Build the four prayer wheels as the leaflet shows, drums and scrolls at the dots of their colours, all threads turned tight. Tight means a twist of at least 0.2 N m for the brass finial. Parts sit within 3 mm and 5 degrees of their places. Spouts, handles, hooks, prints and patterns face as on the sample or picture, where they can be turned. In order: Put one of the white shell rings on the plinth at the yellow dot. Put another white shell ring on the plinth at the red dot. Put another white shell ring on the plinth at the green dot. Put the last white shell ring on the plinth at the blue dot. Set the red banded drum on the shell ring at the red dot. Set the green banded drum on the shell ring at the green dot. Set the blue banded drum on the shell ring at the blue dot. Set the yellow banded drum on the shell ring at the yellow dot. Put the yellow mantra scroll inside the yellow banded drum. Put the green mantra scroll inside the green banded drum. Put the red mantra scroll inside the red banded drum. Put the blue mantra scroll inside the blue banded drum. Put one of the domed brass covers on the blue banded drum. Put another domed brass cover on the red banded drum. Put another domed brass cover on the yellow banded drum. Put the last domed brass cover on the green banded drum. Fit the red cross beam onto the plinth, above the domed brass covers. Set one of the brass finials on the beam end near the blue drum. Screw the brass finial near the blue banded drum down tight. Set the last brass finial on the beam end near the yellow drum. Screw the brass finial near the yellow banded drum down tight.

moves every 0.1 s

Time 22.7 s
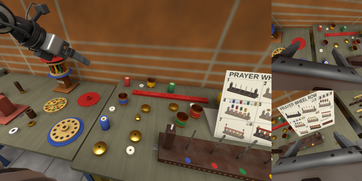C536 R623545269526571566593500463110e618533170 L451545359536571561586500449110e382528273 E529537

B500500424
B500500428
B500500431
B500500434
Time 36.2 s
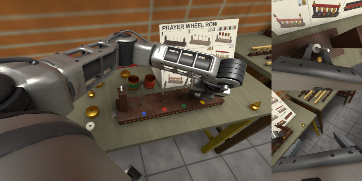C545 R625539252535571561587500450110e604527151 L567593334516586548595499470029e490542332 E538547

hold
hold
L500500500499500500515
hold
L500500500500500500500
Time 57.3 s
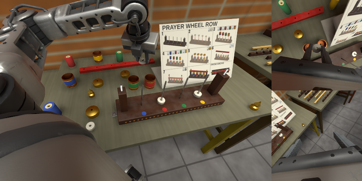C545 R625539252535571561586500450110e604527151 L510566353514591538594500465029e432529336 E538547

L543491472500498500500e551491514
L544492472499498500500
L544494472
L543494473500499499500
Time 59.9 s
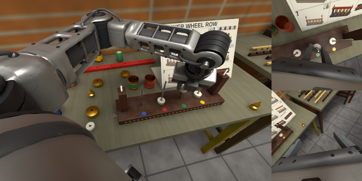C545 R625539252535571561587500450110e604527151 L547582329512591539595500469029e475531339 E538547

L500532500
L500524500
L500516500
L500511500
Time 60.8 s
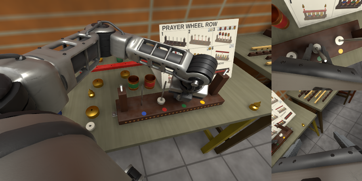C545 R625539252535571561587500450110e604527151 L547593329512591539595500470029e475538339 E538547

hold
R500501500
hold
R498497501 L500496500
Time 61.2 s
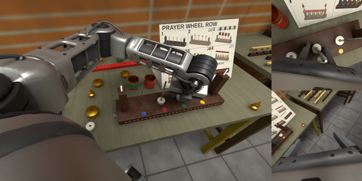C545 R625539252535571561586500450110e603527151 L547594329512591539595500470044e475538338 E538547

R494491502 L500489500
R486483504 L500479502e501485501
R476475508 L501469503e499480502
R466471511500498500500 L500459507501502499500
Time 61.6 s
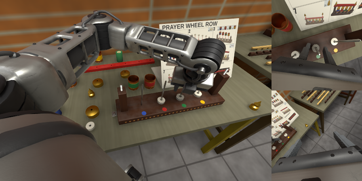C545 R617530254535571561587500450110e607526156 L547582330513591539595500469044e475532339 E538547

R459473513500496500500 L498453512503506499500
R454477515500492500500 L492451516505508499500
R452481516500486500500 L487452518506509498500
R451486516500483500495 L481455521507510497500
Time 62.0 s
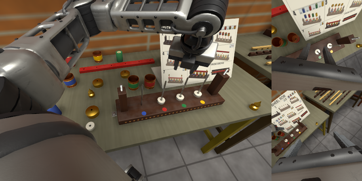C545 R597521261525571566593500464110e615522172 L543561337521587544590500457044e467523340 E538547

R452491515500482500500 L475459522507511496500
R455495514500481500494 L470463522507511496500
R457497513500481500500 L465468522507511496500
R458500513501481501492 L461473522507511496500
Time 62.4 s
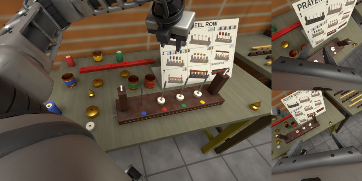C545 R577519267506570571600500492091e618519185 L529545347534581548582500443044e446519339 E538547

R459501513501481501500 L458478521507511495500
R460503511500482500492 L456483518506511495500
R461504511500482500500 L453488516506510496500
R462506511500481500492 L452494513505508496500
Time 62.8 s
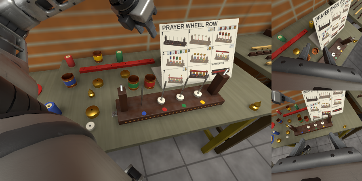C545 R560520272486570570598500520075e619518197 L509539355548573549572500430044e419524329 E538547

R462506510500481500500 L454499508503507497500
R462507509500481501491 L463502504502505498500
R463509509500482501500 L475503502
R464510510501482500492 L486503500
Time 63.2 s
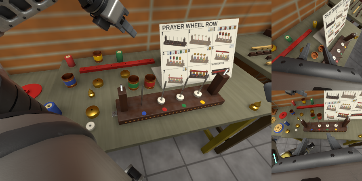C545 R543524276467570563588500547058e618519210 L495539357553570548568500426044e401527315 E538547

R463511510501481500500
R462512509500481500492e491505532 L499501500
R461513509500482500500
R460515509500482501494
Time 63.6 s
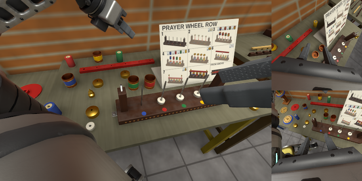C545 R526530281450570551572500570044e614522225 L494540356552571548568500426044e400528313 E538547

R459517510500482501500
R458519511501482501496
R455522511501483500500
R455525511500487500500
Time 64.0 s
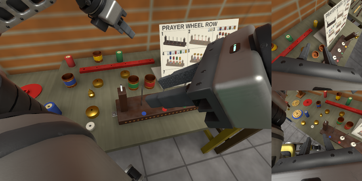C545 R506539285438570536551500586040e605528242 L494540357552571548568500426044e400528313 E538547

R456527512500492500500
R458529512
R459530513
R460532513500500500500
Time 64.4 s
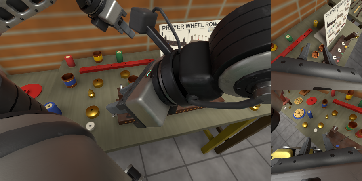C545 R488552291437570533546500589040e592532255 L494540357552571548568500426044e400528313 E538547

R461535512
R463537512
R465538512
R468540511
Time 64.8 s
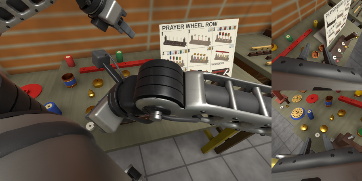C545 R471568296436570533546500589040e578539263 L494540357552571548568500426044e400528313 E538547

R470542510
R474543510
R478542508
R484534506
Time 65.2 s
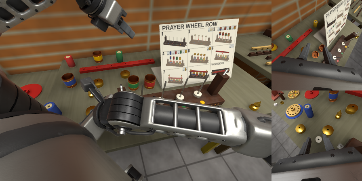C545 R460587299436570533546500589040e566549266 L494540357552571548568500426044e400528313 E538547

R491523504
R497513502
R499506501
R500503501
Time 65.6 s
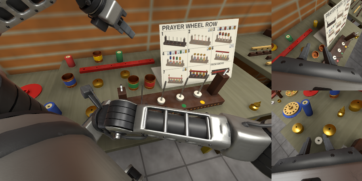C545 R458592300437570533546500589040e563553265 L494540357552571548568500426044e400528313 E538547

hold
hold
hold
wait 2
R500505501
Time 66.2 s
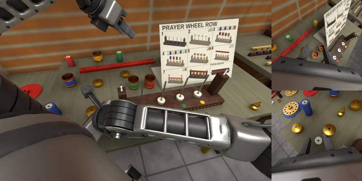C545 R458592301437570533546500589040e563553265 L494540357552571548568500426044e400528313 E538547

R500511501
R501514501
R501514501e501505498
R500512500e500503499
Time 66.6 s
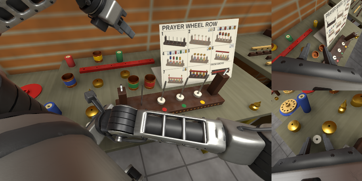C545 R458598301437570533546500589040e563556264 L494540357552571548568500426044e400528313 E538547

R500508499
R500504500
hold
hold
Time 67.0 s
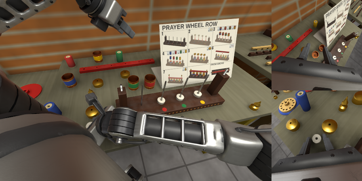C545 R458599301437570533546500589040e563556264 L494540357552571548568500426044e400528313 E538547

R500500500500500501494
hold
R500500500501500500494
hold
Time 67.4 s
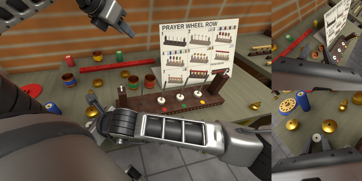C545 R458599301436569534546500589029e563557264 L494540357552571548568500426044e400528313 E538547

R500500499500500500494
hold
R500500500500500500494
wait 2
R500494500
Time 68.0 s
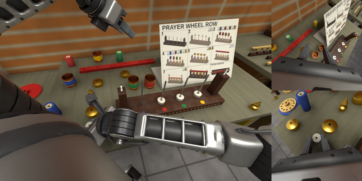C545 R458599301436569534546500589028e563557264 L494540357552571548568500426044e400528313 E538547

R500486500
R501474501500502500500
R504465502500504500500
R509458504500507500500
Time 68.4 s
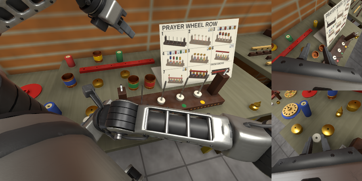C545 R459589301437569536549500587028e564552265 L494540357552571548568500426044e400528313 E538547

R515455507500510500500e506476505
R521455510500513500500
R526458512500514500500
R531462514500515500500
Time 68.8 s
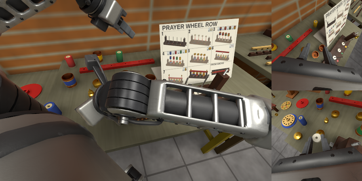C545 R468569305445569546564500577028e569543266 L494540357552571548568500426044e400528313 E538547

R535466516500515500500
R539472517500515500500
R543477518500515500500
R545484519500514500500
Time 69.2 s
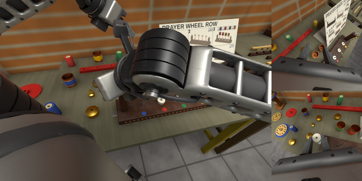C545 R485556312457569558580500560028e577536264 L494540357552571548568500426044e400528313 E538547

R546493519500513500500
R541504517500511500500
R534513513500508500500
R521515508
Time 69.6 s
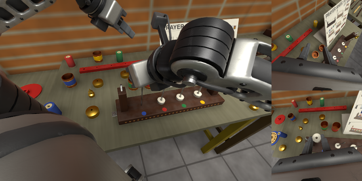C545 R503557319466569564589500546028e586538259 L494540357552571548568500426044e400528313 E538547

R509511504
R503506502
R502504501
hold
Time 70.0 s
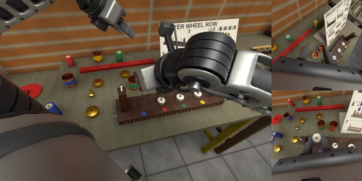C545 R506561321467569564589500546028e588540257 L494540357552571548568500426044e400528313 E538547

hold
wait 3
R500503499
R500506497
R501508498
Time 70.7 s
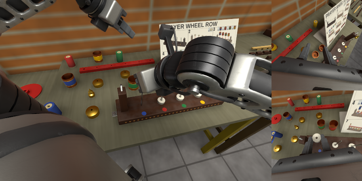C545 R506562320467569564589500546028e588541257 L494540357552571548568500426044e400528313 E538547

R500508499
R500509500
R500511500
R500518500
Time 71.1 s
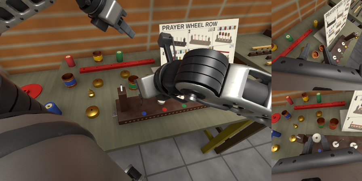C545 R506566320467569564589500546028e589543256 L494540357552571548568500426044e400528313 E538547

R500525500
R500530500
R500533500
R500535500e500517494
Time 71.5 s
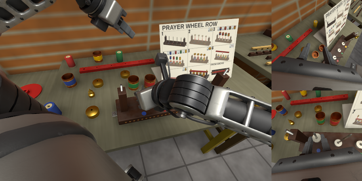C545 R506579320467569564589500546028e589551254 L494540357552571548568500426044e400528313 E538547

R500533500
R500525500
R500517500
R500511500
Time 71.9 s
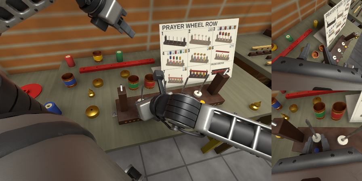C545 R506590320467569564589500546028e588556251 L494539357552571548568500426044e400527313 E538547

R500507500
R500503500
hold
hold
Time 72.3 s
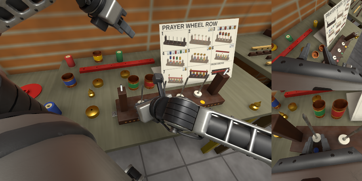C545 R506592320467569564589500546028e588558251 L494539357552571548568500426044e400527313 E538547

R500501500500500500516
R500499500 L501500500
R500493500 L505502500
R501486500 L510507500499499501500
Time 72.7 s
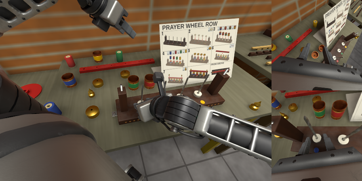C545 R506590320467569564589500546044e588557251 L495540357552571548568500427044e401527314 E538547

R503481501 L515517500497498504500
R507479501 L519526501494498506514
R518474499 L521533500492496508500
R529471494e524478487 L520537499490495510511e531497526
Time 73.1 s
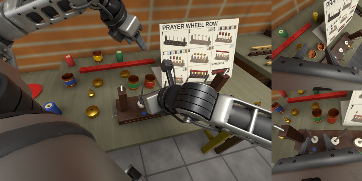C545 R512580319467569564589500546044e592552251 L504553356542580542571500430069e410527323 E538547

R537469489 L519537499489495511500e532497524
R541469485 L517536499488495511500
R542471483 L517538498488495511500
R543472481 L518538498488495510500
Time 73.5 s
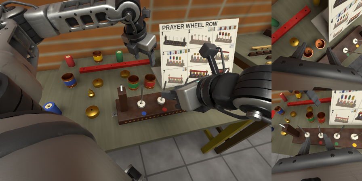C545 R530566313467569564589500546044e605543239 L512569356524592529576500436069e425527333 E538547

R543473480500502500500 L517536498490496508500
R544474479500504500500 L515531498492497506500
R545475479499508500500e520482458 L510522499495498504500
R545477478499512500500 L507513500
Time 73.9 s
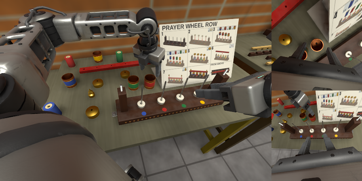C545 R549555303473569567593500537044e615536221 L517582355515597520579500439069e436531338 E538547

R546478477499514500500 L504506500
R547479477499515500500
R547480476499517499500 L500501500
R547481475499518499500
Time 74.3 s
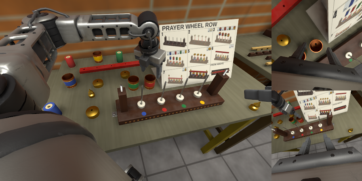C545 R570546292490570571599500514044e619531203 L518583355516597520579500439069e437531338 E538547

R548482474500519500500
R548484472500519500500
R548486471499518500500
R548488470499518500500
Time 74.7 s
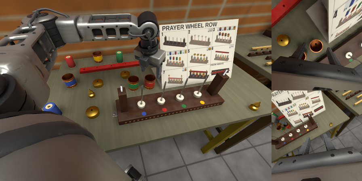C545 R591539279509570571599501486044e618528184 L518583355516597520579500439069e437531338 E538547

R547490469499518500500
R547492468499518500500
R546496466499516500500
R545500465499515499500
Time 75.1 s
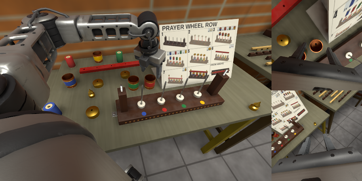C545 R611537265527571565592501461044e613527167 L518583355516597520579500439069e437531338 E538547

R541504466500513499500
R534507469500510500500
R524508477500506500500
R514506486
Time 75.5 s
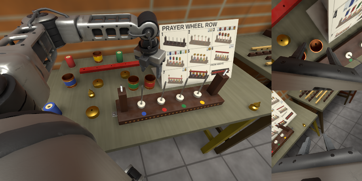C545 R625539253535571561587500450044e605527153 L518583355516597520579500439069e437531338 E538547

R506504494
R502501498
hold
hold
L501504500
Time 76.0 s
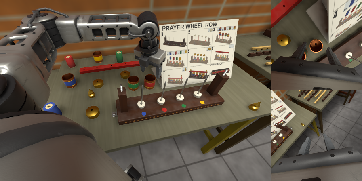C545 R626540252535571561587500450044e603527150 L518583355516597520579500439069e437531338 E538547

L501509500
L500515501
L500519501
L500517500
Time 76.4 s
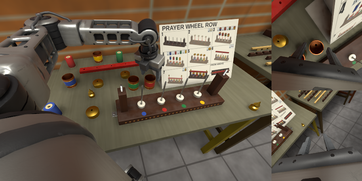C545 R626540252535571561587500450044e603527151 L518589356516597520579500439069e438534338 E538547

L500511500
L500507500
L500506500
hold
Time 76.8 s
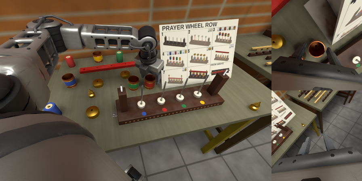C545 R626540252535571561587500450044e603527151 L518593356516597520579500439069e438535338 E538547

hold
L500500500500500500496
hold
L500500500500500500496
